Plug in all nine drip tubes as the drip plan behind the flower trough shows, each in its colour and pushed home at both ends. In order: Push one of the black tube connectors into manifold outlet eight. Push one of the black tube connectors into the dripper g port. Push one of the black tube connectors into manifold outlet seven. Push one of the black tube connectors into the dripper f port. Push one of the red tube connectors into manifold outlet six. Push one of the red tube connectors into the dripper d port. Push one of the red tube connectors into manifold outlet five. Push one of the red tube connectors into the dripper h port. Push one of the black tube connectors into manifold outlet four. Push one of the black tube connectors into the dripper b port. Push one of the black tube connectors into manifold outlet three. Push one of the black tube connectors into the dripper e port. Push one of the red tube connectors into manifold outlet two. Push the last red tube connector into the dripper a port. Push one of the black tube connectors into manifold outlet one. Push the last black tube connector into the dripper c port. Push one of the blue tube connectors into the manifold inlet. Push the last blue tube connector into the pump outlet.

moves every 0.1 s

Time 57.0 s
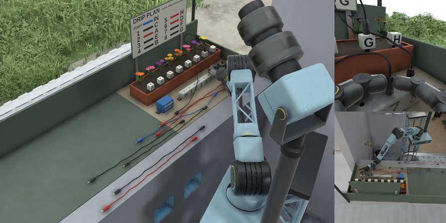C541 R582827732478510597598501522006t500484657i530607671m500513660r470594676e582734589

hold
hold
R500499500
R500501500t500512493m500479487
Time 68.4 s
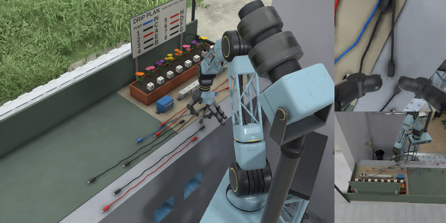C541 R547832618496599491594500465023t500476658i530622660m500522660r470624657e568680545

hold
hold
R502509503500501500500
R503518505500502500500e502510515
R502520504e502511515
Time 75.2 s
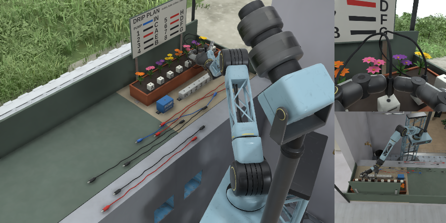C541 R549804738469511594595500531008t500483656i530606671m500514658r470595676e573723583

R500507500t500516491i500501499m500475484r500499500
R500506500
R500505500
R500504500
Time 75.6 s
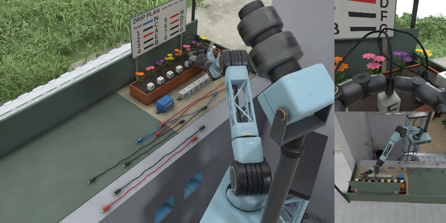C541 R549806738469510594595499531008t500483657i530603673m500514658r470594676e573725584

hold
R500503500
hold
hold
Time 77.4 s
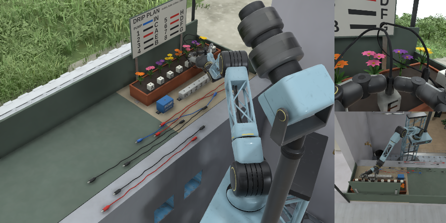C541 R549808739469510595595499531007t500483656i530602674m500514658r470594676e573726585

hold
R500508502
hold
hold
hold
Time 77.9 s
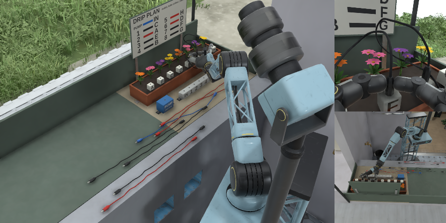C541 R548809739469511594595499531007t500483656i530602674m500514658r470595676e573727585

R500503500
R500499499
hold
hold
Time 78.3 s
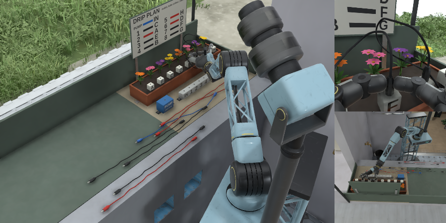C541 R548808739469511594595499531007t500483657i530602674m500514658r470595676e573726585

hold
R500501500
R500503500m500475485
Rt500511494m500482490r500508496
R500502500t500501498i500513491m500496497r500517491
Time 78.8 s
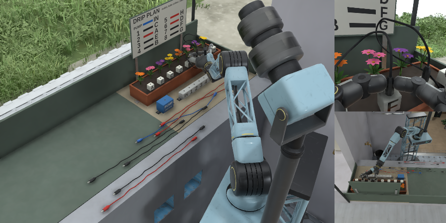C541 R548808739469511594595499531008t500483657i530602674m500514659r470598675e573726585

R500501500t500494501i500521484m500506501r500525484
Rt500493501i500519486m500508501r500519487
R499500500t500493502i500514489m500508502r500514489
R500497498m500505501
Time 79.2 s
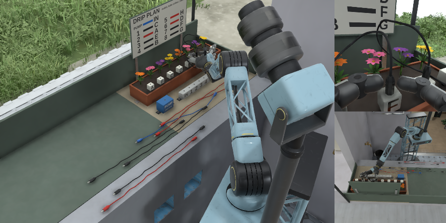C541 R548809739469511594595500531022t500477658i530620661m500522660r470620660e573727585

R504494489t500498500i500505496m500501500
R508491478500500499500i500504496r500503498
R511482468499499497500t500501500m500499500r500502499
R513472462497498494500r500502499e503453472
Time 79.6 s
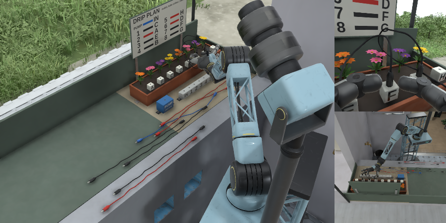C541 R552803729469512594595497532023t500476658i530624658m500522660r470624657e574718581

R512466459494496490500e497447464
R509465459492495486500e496446459
R504471454491494483500e498448456
R501482444490493480500
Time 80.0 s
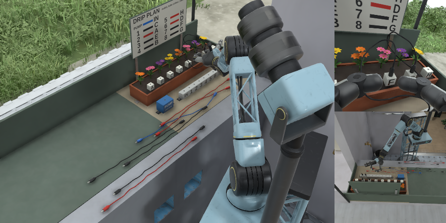C541 R554791710467529590590482539022t500476658i530625657m500522660r470625657e572696564

R498493437490493478500
R494500437490493477500
R493505440491492477500
R493507442491492476500
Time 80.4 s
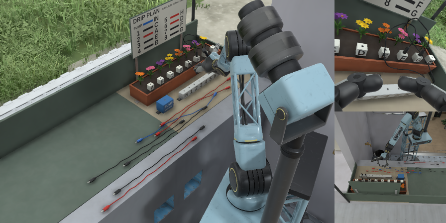C541 R552792684470550582576460552022t500476658i530625657m500522660r470625657e569679545

R492508444492492476500
R491509445493492476500
R491510446493491476500
R492511448494490476500
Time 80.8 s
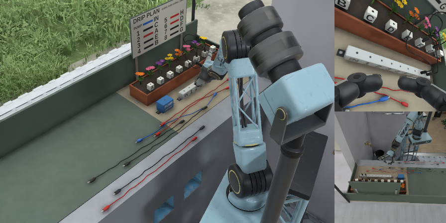C541 R549796661480565574552444564022t500476658i530625657m500522660r470625657e564670529

R493510451495489478500
R492511455496490480500e492490473
R494510459496490482500e494491476
R494510460496489484500e494492477
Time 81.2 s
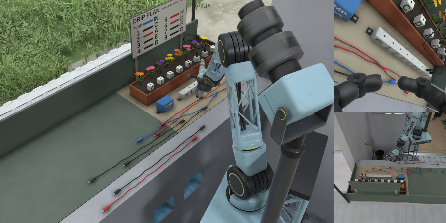C541 R546800643488573568525436573022t500476658i530625657m500522660r470625657e559666517

R493509462496489485500e493493479
R494510462496489485500e493494479
R494512458495486484500e496494478
R493513453494483484500
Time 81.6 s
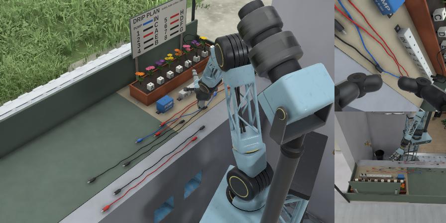C541 R544804626492578562497438579022t500476658i530625657m500522660r470625657e556663508

R493513451492482484500
R493513455491482486500
R495511465492486490500
R496508474493489493500
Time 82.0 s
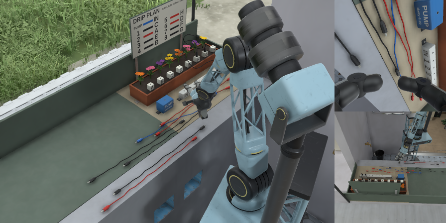C541 R541809609494586551469449580022t500476658i530625657m500522660r470625657e562661502

R496507478493491494500e514498499
R496507481494492495500e508499499
R495510478492490495500e506499501
R497512473489489493500e507500504
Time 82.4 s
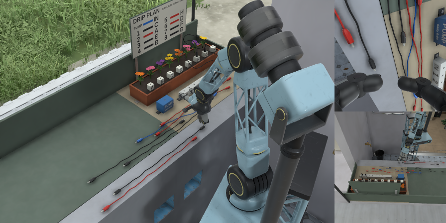C541 R540812599494591541454461580022t500476658i530625657m500522660r470625657e566660501

R495516470487487492500
R494521470485486491500
R495526474483486490500
R496529483483488490500
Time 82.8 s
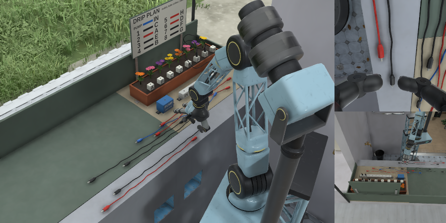C541 R538822587501598521435485574022t500476658i530625657m500522660r470625657e566661507

R498529492485491491500
R499525498489494494500
R500520500494497497500
R501511500
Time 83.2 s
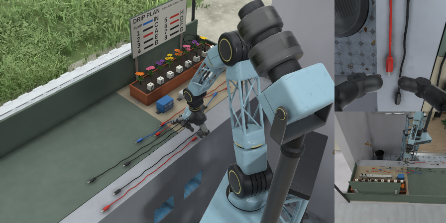C541 R537832586507599507429500570022t500476658i530625657m500522660r470625657e561667521

R500503500499500499500
R500499500
R500500501500500500500
R499502499
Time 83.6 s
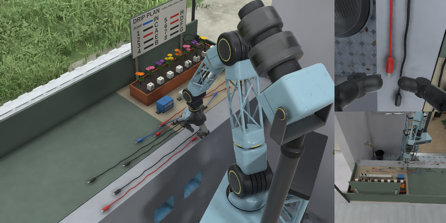C541 R537832586508599507429501570022t500476658i530625657m500522660r470625657e561667522

R496510494501499501500
R494518490
R495519492
R498514497
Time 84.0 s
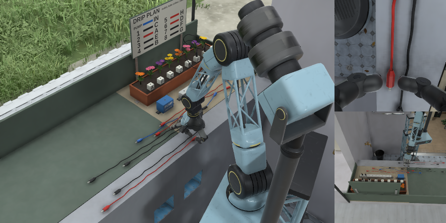C541 R535838583507599508428500569022t500476658i530625657m500522660r470625657e558669525

R500510500
R500508500
R500506500
R500504500
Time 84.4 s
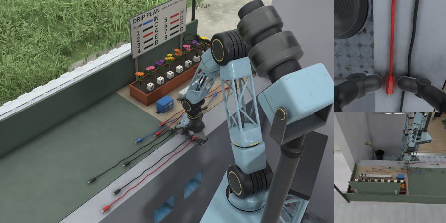C541 R535841583507599508428500569022t500476658i530625657m500521660r470625657e556671528

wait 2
Rt500501500m500499500
Rt500504500m500496500
hold
Rm500496501
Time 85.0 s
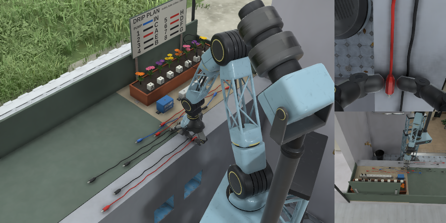C541 R535841583507599508428499569017t500479657i530625657m500519659r470625657e556671528

Rt500503501m500496501
Rt500503501m500496501
Rt500503500m500501500
Rt500504500m500502500
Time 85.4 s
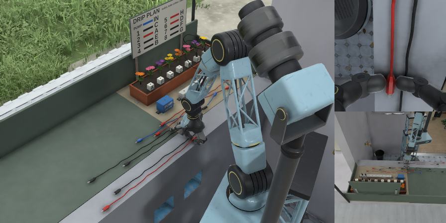C541 R535841583507599508428499569013t500482658i530625657m500518660r470625657e556671528

hold
Rt500503500
R500502500t500501499i500499501m500495499r500499501
Rt500507495i500494505m500485493r500496503
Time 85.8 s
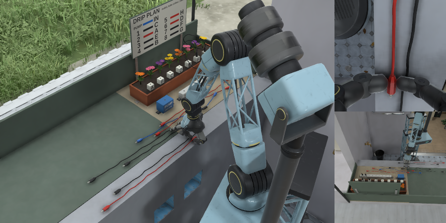C541 R535841583507599508428499569011t500484657i530624657m500518659r470625657e556671528

Rt500513491i500493506m500476486r500492506
Rt500515491i500492506m500475485r500492507
Ri500492506m500476486r500492506
Rr500492506
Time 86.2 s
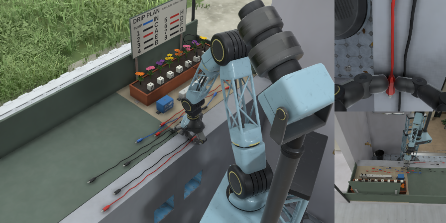C541 R535841583506599509428499569007t500485656i530620660m500515658r470616665e556671528

Rt500515491i500492506m500476486r500491506
hold
Ri500492506r500496503
R502500498
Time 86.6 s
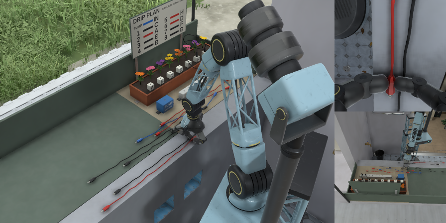C541 R535841584505599510428497569006t500486657i530617663m500515658r470610669e556671527

R502491498499500499500t500516491i500492505m500475485
R502480499501501500500i500492505
R501471500506505503500i500492505
R502467501511509507500i500492505
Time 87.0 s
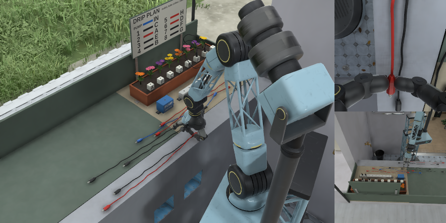C541 R536832583503599515431491572006t500486657i530608669m500516659r470607671e559667520

R504465508515512509500
R506467516515514509500i500492504
R506476520513513508500i500492504
R506485521510511506500
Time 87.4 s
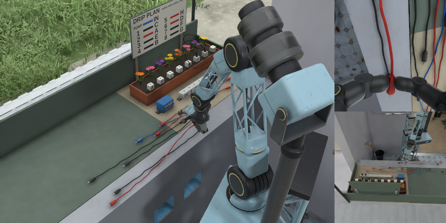C541 R538820590496594535448468579006t500486657i530598674m500516659r470607671e563661504

R506489521508509505500i500495503
R506490522508509505500
R507491522508510505500
R507493523507510505500
